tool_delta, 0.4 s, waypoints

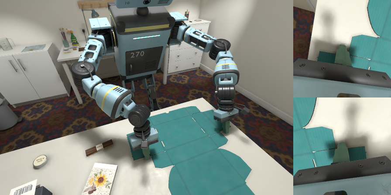R -12 577 312, 12 95 -30, -93 0 -36, 0. L 397 576 444, 14 92 -38, -93 -1 -36, 0. Base. Camera 1391, -2 62 79, 100 2 0

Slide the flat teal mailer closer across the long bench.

R444514486500478499501 L451514484500481500501 B500500500
